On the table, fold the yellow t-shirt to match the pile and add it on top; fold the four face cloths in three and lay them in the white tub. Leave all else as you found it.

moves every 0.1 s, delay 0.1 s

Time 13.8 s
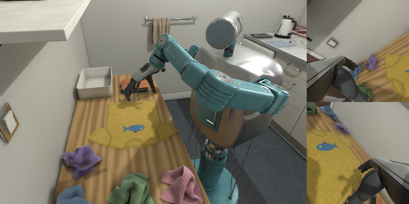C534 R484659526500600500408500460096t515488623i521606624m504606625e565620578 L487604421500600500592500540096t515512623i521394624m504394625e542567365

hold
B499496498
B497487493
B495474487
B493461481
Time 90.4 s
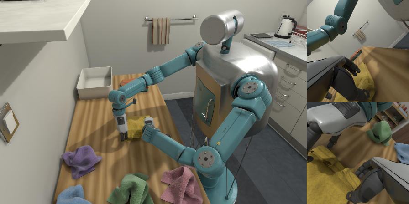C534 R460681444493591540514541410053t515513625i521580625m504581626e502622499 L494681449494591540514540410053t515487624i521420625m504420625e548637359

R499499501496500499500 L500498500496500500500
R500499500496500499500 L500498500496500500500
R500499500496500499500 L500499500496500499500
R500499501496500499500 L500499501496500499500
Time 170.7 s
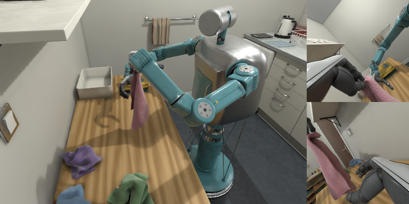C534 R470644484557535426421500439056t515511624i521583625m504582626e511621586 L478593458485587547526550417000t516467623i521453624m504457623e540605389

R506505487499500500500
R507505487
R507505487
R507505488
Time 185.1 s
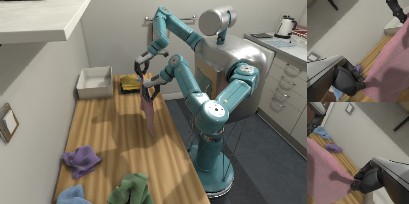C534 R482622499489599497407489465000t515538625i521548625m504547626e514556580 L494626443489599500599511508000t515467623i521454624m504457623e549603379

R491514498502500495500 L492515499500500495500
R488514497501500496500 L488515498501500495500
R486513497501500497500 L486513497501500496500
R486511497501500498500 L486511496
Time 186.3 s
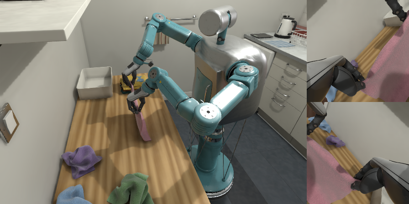C534 R465636495500600500406500465000t515538625i521548625m504547626e506565572 L477641439500600500600500508000t515467623i521454624m504457623e546608384

R484512496 L485512496
R485513496 L485513496
R487513497 L486513497
R489513498 L489514497
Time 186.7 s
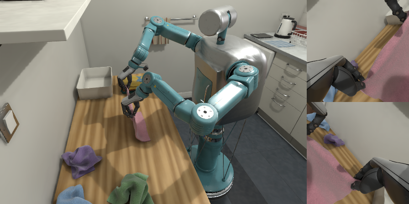C534 R458642493500600500406501465000t515537625i521548625m504547626e504569569 L471646438500600500600500508000t515467623i521454624m504457623e545610386

R492514499 L493514498
R496515499500500501500 L496515499500500501500
R501516501499500503500 L501516500500500503500
R505517502498500505500 L505516501500500505500
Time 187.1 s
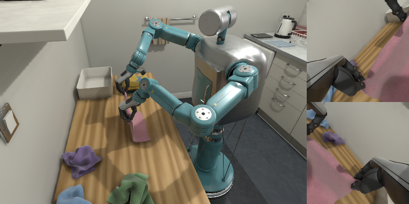C534 R456648493499600500406499465000t515537625i521548625m504547626e502573566 L468652437499600500600501508000t515467623i521454624m504457623e544613387

R509514502498500506500e499507504 L510514502499500506500
R512510503498500506500e500505506 L512511503499500506500
R516508504498500505500e501504509 L516509503500500506500
R518509505498500505500e500508508 L518508504500500505500
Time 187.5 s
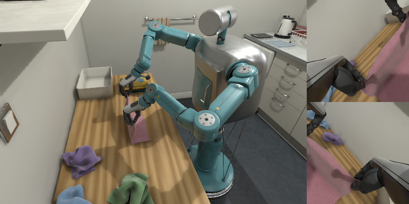C534 R460653494491600497407491465000t515537625i521548625m504547626e502576569 L472658438490600499599510508000t515467623i521454624m504457623e548617385

R518508504498500505500e500508508 L518507504499500505500e510507493
R518509504498500504500e500509507 L518510504499500505500e510507494
R516508503498500504500 L516508504500499504500
R516510504499500503500 L516511504500500503500
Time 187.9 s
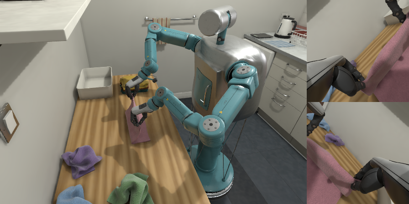C534 R467657495484599494408483465000t515537625i521548625m504547626e502580572 L479661440482598499598518508000t515467623i521454624m504457623e553621381

R514511504499500502500 L514511503500500503500
R513512503499500503500 L514512503500500503500
R514513503499500503500 L514512503
R514513503499500502500 L513513503500500502500
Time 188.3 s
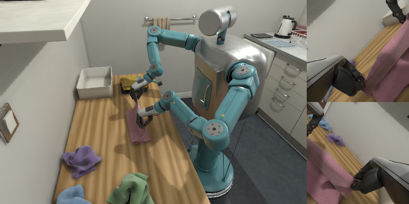C534 R473662497479598493409478466000t515537625i521548625m504547626e501585574 L486666441478598499597522508000t515467623i521454624m504457623e557625380

R513513504499500502500e499510499 L513513503499500503500
R513513504499500502500 L513513503499500503500
R512512503500500500500 L512513503500500500500
R511513503502500497500 L511513503501500497500
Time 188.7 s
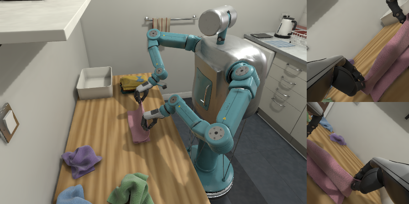C534 R479667498477597491409475466000t515537625i521548625m504547626e501590574 L491672442475597498596526508000t515467623i521454624m504457623e561629380

R508511502 L508511502500500496500
R506507501501500498500e500508501 L506508501500500497500
R503503500
R501501500
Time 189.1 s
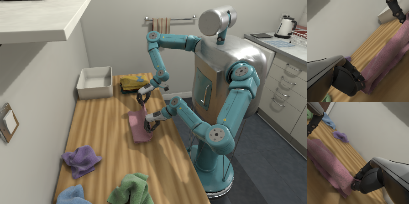C534 R482671499480598493408479466000t515537625i521548625m504547625e501593573 L494676443479598499597521508000t515467623i521454624m504457623e562631380

hold
hold
R497501500501500497500 L499501500
R494502499502499495500 L497502499
R491503498502499493500 L496503499
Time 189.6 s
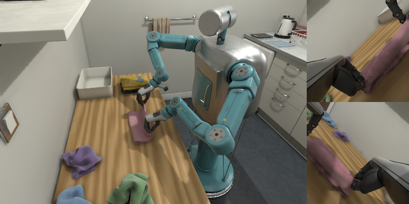C534 R482672499483598494408482465000t515537625i521548625m504547626e501593574 L494676443479598499597521508000t515467623i521454624m504457623e563631380

R489504497502500491500 L495504499
R488504497503500491500i496473484 L493504498499500500500
R487503497504500491500 L492504497499500501500e496498501
R486503497504500491500 L491503498500500502500e497498501
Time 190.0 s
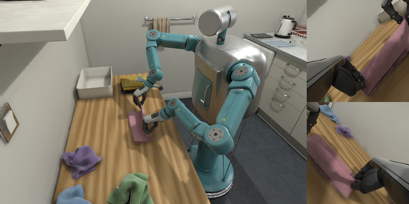C534 R477673498496600498407495464000t515537625i521548625m504547626e500591572 L492678442479598498597521508000t515467623i521454624m504457623e562631381

R486503496503500491500 L490502497500500503500
R486504497503500491500 L490503498500500503500
R486504497504500491500 L491504498
R486505497504500491500 L492504498500500501500
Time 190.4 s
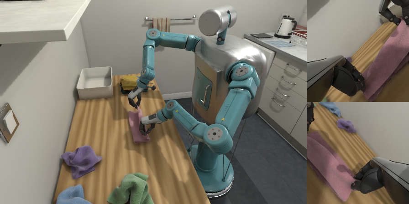C534 R472675497509600503407510465000t515537625i521548625m504547626e500588568 L487679441475597498597525508000t515467623i521454624m504457623e561631381

R487506497503500491500 L493503498
R488507497503500492500 L494504499500500501500
R488508497503500492500e498512489 L494505499
R489509497503500492500 L495506498500500500500
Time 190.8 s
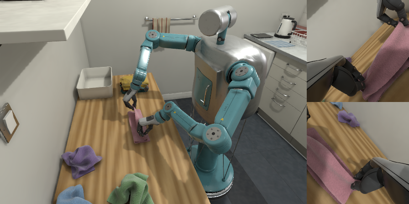C534 R467678496522597508409524465000t515537625i521548625m504547626e499588562 L484681441474597498596526508000t515467623i521454624m504457623e560632382

R490509497503500493500 L496506499500500499500
R491510498502500494500 L497507499500500498500
R493511498502500495500 L497507499500500497500
R495509499502500496500 L498507500501500497500
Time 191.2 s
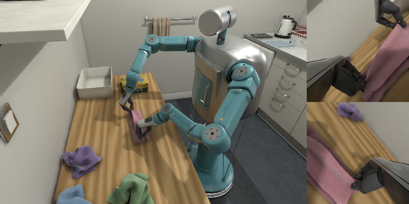C534 R463682495532594512412535466000t515537625i521548625m504547626e498594557 L483683440476597498597524508000t515467623i521454624m504457623e560632383

R497506499 L499505500501500497500
R499503500500500499500 L500503500
R500502500
hold
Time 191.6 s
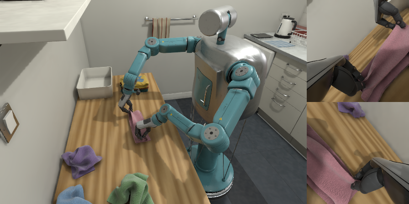C534 R462684494535593513414538467000t515537625i521548625m504547626e498597554 L482685440479598498598521508000t515467623i521454624m504457623e559632384

hold
hold
R499499500500500501500t505539479i496476486m501489492 L499501500500500499500t504466484i496522487m501507495
R499498500499500503500t503519491i499494496m500503497 L497501499500500498500t502482494i499504497m500493500
R499498500499500503500t501493498i500518502m500519500 L497501499500500497500t500505500i500480502m500480502
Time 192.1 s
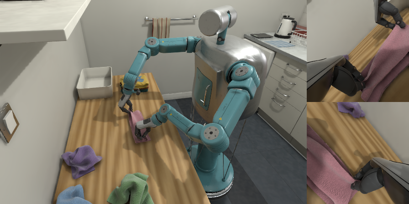C534 R462684494534593513413537467000t515537625i522548625m504548625e498597554 L482685440480598498598520508000t515467623i521453624m504456623e559632384

R499499500499500503500t500481500i500525501m500522501 L497501500500500497500t500516501i500474501m500471502
R499499500499500503500t500477500i499525499m500519500 L496500500500500497500t500519502i499475500m500474502
R500499500499500503500t500485501m500513500 L496499499500500497500t500517501m500486500
R499499500499500503500t500495500i500505499 L497499499500500497500t500512500i500495500m500496500
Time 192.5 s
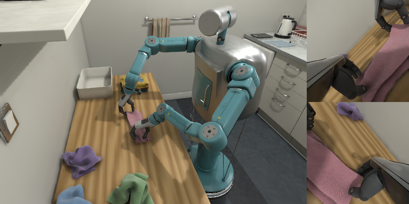C534 R461683494530595511411532466037t515520624i521574625m504571625e498596555 L481685440485599498599515508038t515479624i521427625m504426625e557631384

R499499500499500503500m500503500 L497500499500500497500
R499498500498500503500i500498501 L497500499501500497500i500501500
R500498500498500504500 L497500500501500497500t500502500
R500499500499500504500 L497500499500500497500t500501500
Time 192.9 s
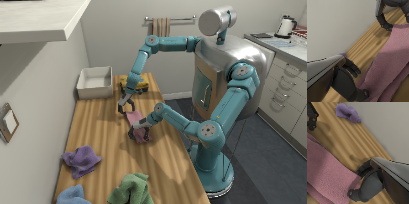C534 R461683494525596509410527465042t515518624i521576625m504575625e498595557 L480685440490599499599510508048t515487624i521424625m504425625e555630385

R500499500499500503500e500495500 L497500499500500497500t500499500
R499499500499500503500 L497500499500500497500t500497500
R499499500499500503500 L497500500500500498500t500496501
L498500500t499495501
